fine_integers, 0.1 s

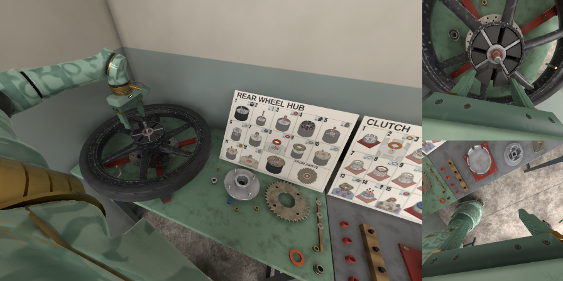R 314 -476 381, 1 0 -100, 0 -100 0, 110. L 376 585 183, -1 0 -100, -97 -22 1, 74. Base. Head 35 45. Camera 135 47 570, 58 41 -71, 57 -82 0
31359,-47619,38088,-31377,2,-165,11000,37639,58462,18251,24541,-19542,-80,7385,0,0,0,6096,7846

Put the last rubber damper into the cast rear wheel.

31338,-47646,38082,-31377,3,-160,11000,37661,58679,17378,24581,-19565,-66,6850,4,-11,-1,6069,7856
